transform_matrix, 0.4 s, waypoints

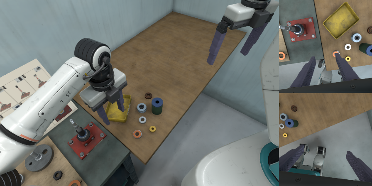R 410 -161 317, 0 0 -100, 0 -100 0, 128. L 393 273 199, 0 1 -100, 50 -87 -1, 60. Base. Camera 95 249 658, 61 -16 -78, -31 -95 -6
right matrix: 1.000 0.000 0.000 0.410 0.000 -1.000 0.001 -0.161 0.000 -0.001 -1.000 0.317; gripper: 0.128
left matrix: 0.868 0.497 0.004 0.393 0.496 -0.868 0.011 0.273 0.009 -0.008 -1.000 0.199; gripper: 0.060
base: 0.000 0.000 0.000

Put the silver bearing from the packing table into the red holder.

left matrix: 0.868 0.497 -0.002 0.376 0.497 -0.868 0.003 0.204 0.000 -0.003 -1.000 0.058
